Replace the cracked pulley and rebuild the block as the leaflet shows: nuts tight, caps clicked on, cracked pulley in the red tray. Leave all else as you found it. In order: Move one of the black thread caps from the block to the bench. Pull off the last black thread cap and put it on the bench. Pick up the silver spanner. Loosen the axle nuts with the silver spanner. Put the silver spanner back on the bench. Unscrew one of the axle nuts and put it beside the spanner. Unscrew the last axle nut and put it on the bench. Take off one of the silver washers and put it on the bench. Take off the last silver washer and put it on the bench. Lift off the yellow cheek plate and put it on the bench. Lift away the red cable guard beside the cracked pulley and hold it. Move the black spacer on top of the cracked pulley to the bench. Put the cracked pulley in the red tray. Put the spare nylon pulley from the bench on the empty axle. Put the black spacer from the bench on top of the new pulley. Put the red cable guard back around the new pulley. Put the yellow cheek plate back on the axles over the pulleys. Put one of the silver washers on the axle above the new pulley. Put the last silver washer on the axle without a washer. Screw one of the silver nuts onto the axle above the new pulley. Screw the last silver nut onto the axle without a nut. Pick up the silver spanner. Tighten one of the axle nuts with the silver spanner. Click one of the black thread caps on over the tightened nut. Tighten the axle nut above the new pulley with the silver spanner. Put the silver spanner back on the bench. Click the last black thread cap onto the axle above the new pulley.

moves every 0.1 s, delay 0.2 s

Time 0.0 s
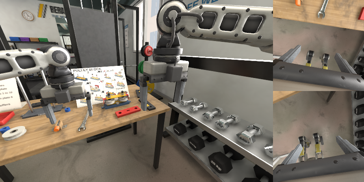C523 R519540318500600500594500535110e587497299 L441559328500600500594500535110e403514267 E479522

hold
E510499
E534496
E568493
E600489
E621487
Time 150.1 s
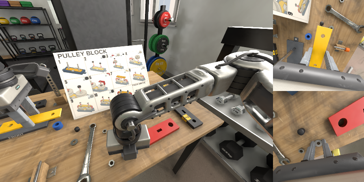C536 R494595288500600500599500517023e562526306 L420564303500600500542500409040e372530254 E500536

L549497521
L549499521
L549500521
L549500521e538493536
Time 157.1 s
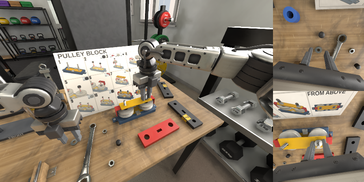C536 R511576342500600500583500556037e572524304 L440592300500600500599500517038e377535266 E500536

R500497500 L500502500500500500462
R500485501
R498471499501500500493 L500500500
R493462488501497500500
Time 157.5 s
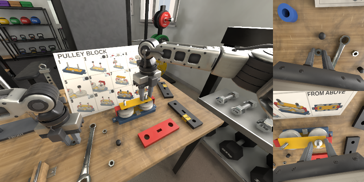C536 R511575342500600499583500556038e572524304 L440595300500600500599500517023e377536266 E500536

R488462475500494500500
R482473464499494500500
R477486456499494500500
R475494452500493500500
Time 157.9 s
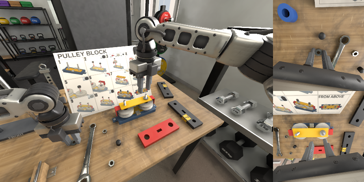C536 R505559332500600500579500561031e570516303 L440595300500600500599500517023e377536266 E500536

R475498451500493500500
R475502451500493500500e485492500
R475506451499494500500
R475511452499494500500
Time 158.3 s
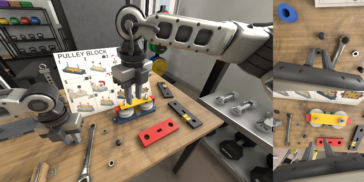C536 R494557311500600501572499569031e565512302 L440595300500600500599500517023e377536266 E500536

R476516453499493500500
R478524457499493500500
R481533463500494500500
R486538474500494501500
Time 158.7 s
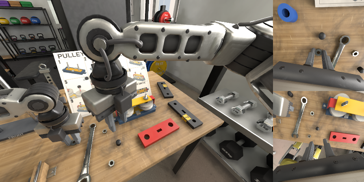C536 R485563293501600500566499575031e558512303 L440595300500600500599500517023e377536266 E500536

R491538483499494501500
R496531492499496500500
R499522497500497500500
R500511499e499501500
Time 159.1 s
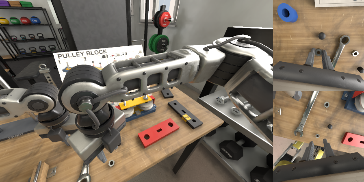C536 R480580283500600500559500581031e548521305 L440595300500600500599500517023e377536266 E500536

R500503500e501498500 Le499496501
hold
hold
R499514500
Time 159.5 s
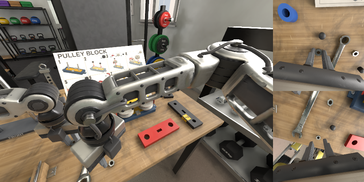C536 R480583282500600500558500582031e548521305 L440595300500600500599500517023e377535266 E500536

R499528500
R499528500
R500520500
R500511500
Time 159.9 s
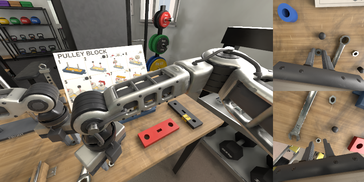C536 R479592282500600500558500582031e547526306 L440595300500600500599500517023e377535266 E500536

hold
hold
R500499500500500500470
hold
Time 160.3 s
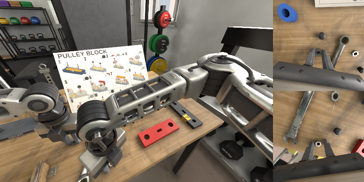C536 R479595282500600500558500582031e546527306 L440595300500600500599500517023e377535266 E500536

R500500500
hold
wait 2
R500493500
R500485500 L500499500
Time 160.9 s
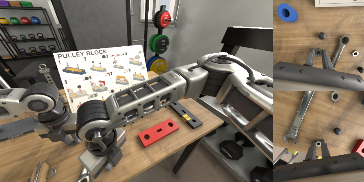C536 R479595282500600500558500582016e546527306 L440595300500600500599500517023e377535266 E500536

R500476500 L500493500
R501468501 L500485500
R508462506500503500500 L500476500
R516460512500506500500 L500468501500498500500
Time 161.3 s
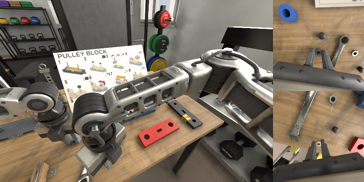C536 R479588282500600500558500582016e547524305 L440594300500600500599500517023e377535266 E500536

R526466520500507500500 L504460503500489500500
R534476527500506500500 L510455507500479501500
R539485531500506500500 L520459513500475501500
R541491531500507499500 L529466519499474500500e524479533
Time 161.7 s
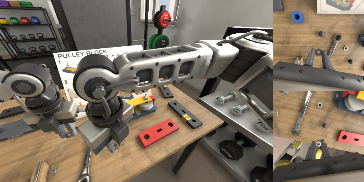C536 R486572288500600500563500578016e556517305 L441580301501600500597499524023e377531267 E500536

R541495531500507499500e542500490 L535476524500473500500e531479536
R541498532500507500500 L539484527500473500500
R541499532500507500500 L542491528500474499500
R541500532500507499500 L542495529501474499500
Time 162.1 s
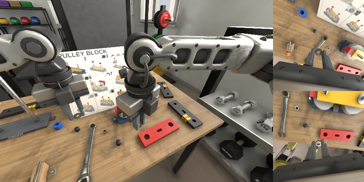C536 R504567301500600500571500571016e576516301 L452565308500600500580501560023e388522280 E500536

R541500532500507499500 L542498529501473500500
R541500532500507500500 L542501529501474500500
R541500532501507500500 L539504527501476500500
R540500532501507499500e519503488 L533507523501478500500
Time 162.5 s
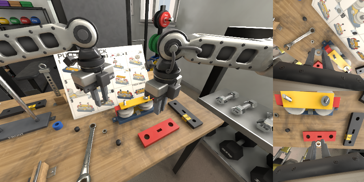C536 R524567317500600499578500562016e594520294 L473562322500600499546501589023e410517296 E500536

R536500529500506499500e514500490 L523512516501483499500
R531500525500505500500 L513514510501488499500
R523500518501504500500 L505512505
R516500512 L501508501500498500500
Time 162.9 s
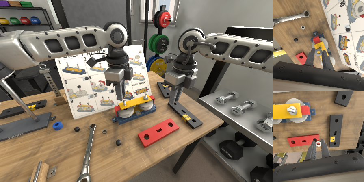C536 R539567328500600499584500555016e599521290 L485565330500600500521500598023e420517301 E500536

R508500506500501499500 L500506500
L500506500
R500500500 L500506500e498499499
L499505500
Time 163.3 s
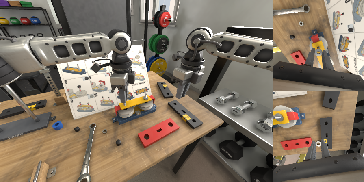C536 R547567334500600500586500552016e602522289 L487569331500600500514500599023e421519302 E500536

L499503500
hold
L500500500
hold
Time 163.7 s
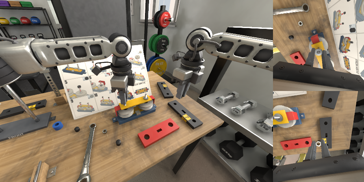C536 R547567334501600500586500552016e601522289 L487571331500600500515500599023e421519302 E500536

L500501500
L500510500
L500518500
L500513500
L500505500500500500515
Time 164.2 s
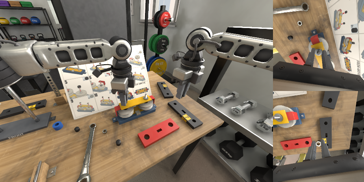C536 R547567334501600500586500552016e601522289 L487574331500600500515500599023e421520302 E500536

hold
hold
hold
R499499500 L500498500
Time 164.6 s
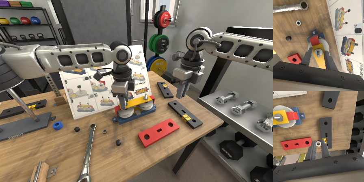C536 R547567334501600500586500552016e601522289 L487576331500600500515500599038e421522302 E500536

R493493502500499501500 L500485500
R485486503500496501500 L499470499500501500493
R471486506500494500500 L495461495500507500500
R458491509500492500500 L489461489500513500500
R452496510500491500500 L479472478500516500500
